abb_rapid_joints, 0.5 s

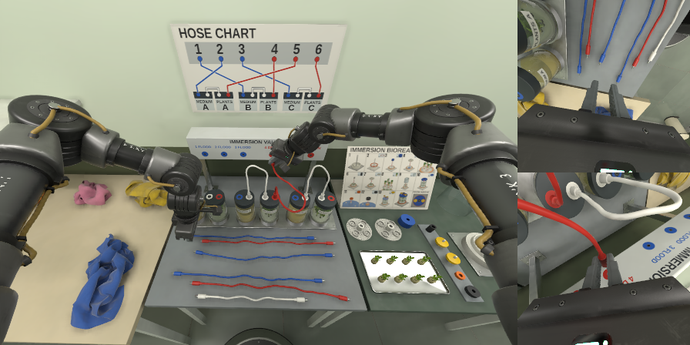R joints 95 18 -113 78 -36 0 -19, 695 -60 281, 39 42 -82, 3 88 47, 12. L joints 96 21 -126 113 -67 -8 89, 443 228 179, 1 17 -98, -100 1 0, 21. Torso joints 885. Base. Head 0 45. Camera 132 0 783, 71 0 -70, 0 -100 0
T_ROB_R: MoveAbsJ [95.0,17.7,-113.2,77.7,-35.7,-0.1,-19.4], vmax, fine, tool0;
T_ROB_R: g_MoveTo 12.4;
T_ROB_L: MoveAbsJ [95.9,21.1,-125.5,113.3,-67.0,-7.9,89.1], vmax, fine, tool0;
T_ROB_L: g_MoveTo 20.7;
Set_torso [884.6];
Set_base [0.0,0.0,0.0];
Set_head [-0.1,44.8];

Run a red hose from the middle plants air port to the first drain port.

T_ROB_R: MoveAbsJ [94.7,16.5,-113.3,74.1,-35.7,1.9,-20.5], vmax, fine, tool0;
T_ROB_R: g_MoveTo 6.7;
T_ROB_L: MoveAbsJ [95.9,21.1,-125.5,113.2,-66.9,-7.8,88.9], vmax, fine, tool0;
Set_base [0.1,0.0,0.0];
